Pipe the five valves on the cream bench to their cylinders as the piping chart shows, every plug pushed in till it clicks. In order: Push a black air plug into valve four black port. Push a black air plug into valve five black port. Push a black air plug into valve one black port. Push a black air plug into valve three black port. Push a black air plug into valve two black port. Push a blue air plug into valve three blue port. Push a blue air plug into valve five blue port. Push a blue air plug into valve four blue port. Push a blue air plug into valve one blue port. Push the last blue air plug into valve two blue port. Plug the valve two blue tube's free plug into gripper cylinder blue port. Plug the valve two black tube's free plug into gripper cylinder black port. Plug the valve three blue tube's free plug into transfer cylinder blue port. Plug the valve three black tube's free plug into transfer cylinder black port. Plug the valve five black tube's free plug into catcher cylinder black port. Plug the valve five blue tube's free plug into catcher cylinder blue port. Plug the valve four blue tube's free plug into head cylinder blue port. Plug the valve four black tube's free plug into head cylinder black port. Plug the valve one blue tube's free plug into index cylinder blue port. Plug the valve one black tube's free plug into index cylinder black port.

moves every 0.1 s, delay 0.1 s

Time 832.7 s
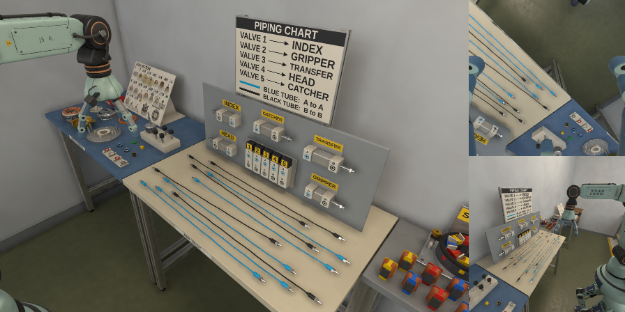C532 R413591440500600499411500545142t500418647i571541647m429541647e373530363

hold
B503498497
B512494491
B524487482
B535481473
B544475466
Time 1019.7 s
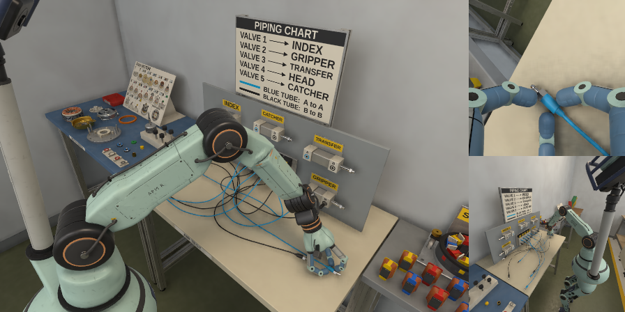C532 R574691397543582462438558554024t500480633i518509632m483509633e491575402

R500506500
R501506500t500504500i495500500m505499500
Rt500499500i495500500m505499500
Ri495500500m505499500
Rt500500499i498501499m502500499
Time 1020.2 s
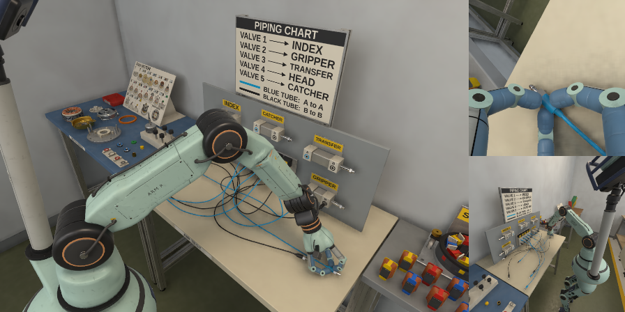C532 R573692397544582462439558554012t500485632i513504633m488505633e491576403

Rt500504498i495501497m504500497
Ri494501497m505500497
Ri494500497m505500497
hold
R501503499i493500497
R500495501
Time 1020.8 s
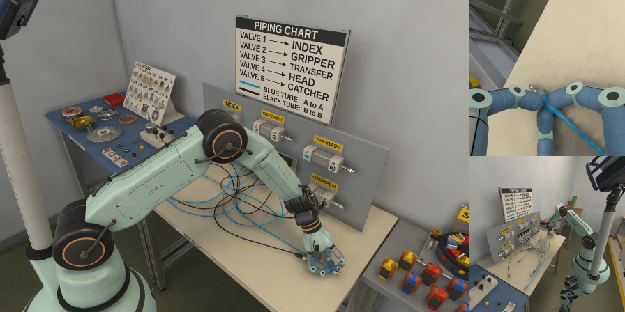C532 R573692397543582462438558554010t500487631i513504632m489504632e491576403

R498484502500498499500
R496473506501493498500t500500501i493499496m506499496
R492469509502488497500
R490468514503484497500
R488470518503483498500
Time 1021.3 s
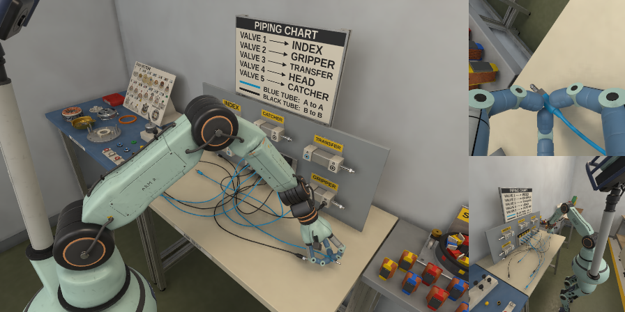C532 R571680400551581470434559547010t500488631i513505633m488505632e485567401

R488471521503482498500m507499496
R487473522504482498500
R487476523504482498500i493499495
R486476524504482498500
R486477524503482499500
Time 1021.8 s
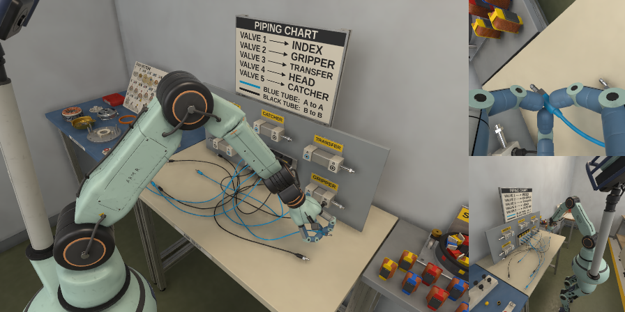C532 R565666413560580494424559526010t500488631i513505632m488505632e473552398

R486477524503482499500
R487476524504482498500
R487476524504482498500
R486477525503482499500
R487477525503482498500
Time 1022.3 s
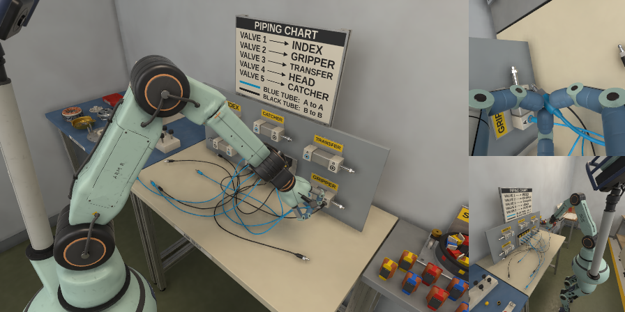C532 R558652427560577519421561503010t500488631i513505632m488505632e462543394

R487477525503482498500
R487477524502482498500
R488476525502482498500t500499501m507500496
R489477526501482498500
R492479527501482498500
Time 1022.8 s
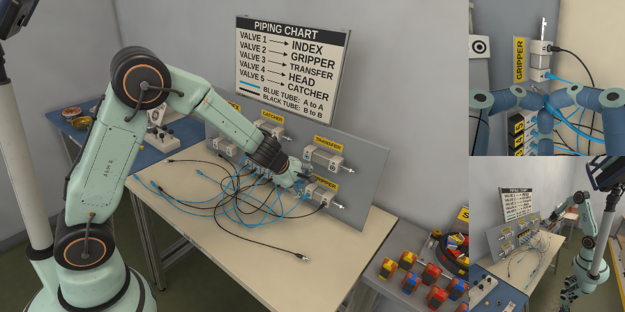C532 R550640441553574541426564480010t500487631i513505632m489505632e454538391

R495482529500482498500
R502488530500482499500
R508494530499483499500
R513502525499488499500
R514506518500493499500
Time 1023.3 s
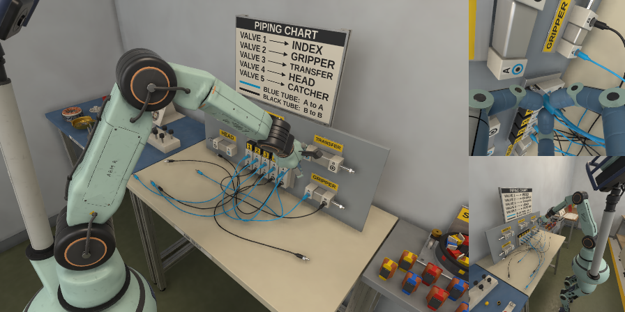C532 R550633457540573555438566457010t500487632i513505632m489505632e456540393

R509505510
R503501503501499500500i492499495
hold
hold
R504501504499501501500t500501500i491499495m508498495
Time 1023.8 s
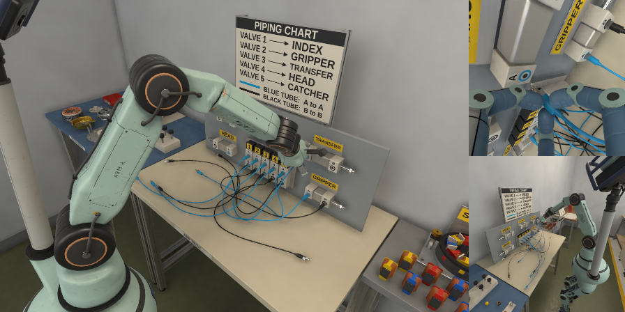C532 R553635461537573557440566455010t500487632i513505632m489505633e461543396

R508502508498502501500i490498494m509498494
R508501508499502501500
R505500505
R503500504
R504500504501500499500
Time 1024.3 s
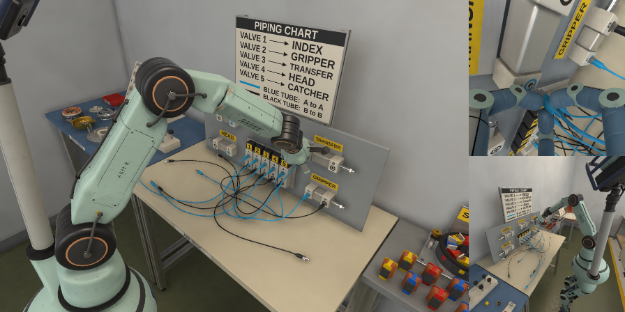C532 R556635464537574555438564455010t500487632i513505632m489505632e463545397

R504500505504501496500
R503500505509502492500
R504499505511502490500
R505500503510502490500t500502497i492497495m508497495
R504500502506502493500t500502498
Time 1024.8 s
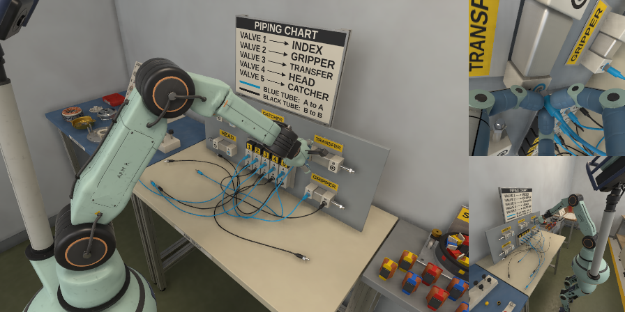C532 R558635466546562563445576465010t500488632i512506632m489506632e464545398

hold
hold
hold
R501500500
hold
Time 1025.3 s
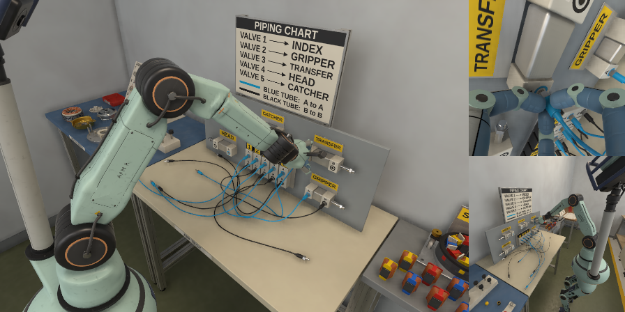C532 R558635466550558564448579468008t500490630i512505632m489506632e464545398

hold
Rm507497496
R501500501
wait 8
R500500500
hold
hold
hold
R500500500
hold
hold
hold
Ri494499497
Ri497499499m503499499
Rt500499500i501500500m499500500
Rt500497500i502501500m497501500
